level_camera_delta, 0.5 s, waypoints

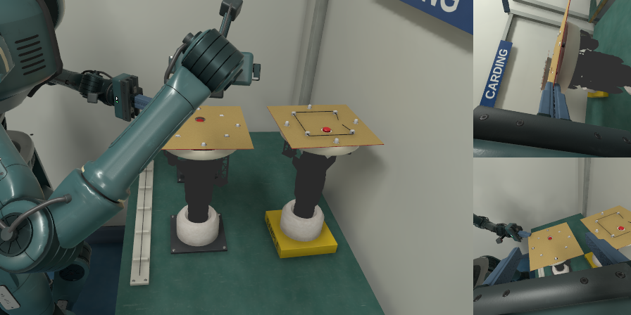R -18 258 679, -1 40 91, 100 0 1, 110. L -165 461 937, 90 2 -44, -1 100 1, 1. Base. Camera 1505, 4 54 84, 100 -7 0

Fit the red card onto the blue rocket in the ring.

R500500500 L500508500500500500499 B500500500
